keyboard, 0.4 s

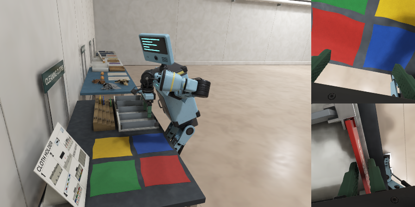R -113 709 2067, 0 100 0, 97 0 25, 18. L -34 432 1042, 0 100 0, -24 0 97, 110. Base. Camera 743, 1 34 94, 100 -4 0

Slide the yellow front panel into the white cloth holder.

R> r9
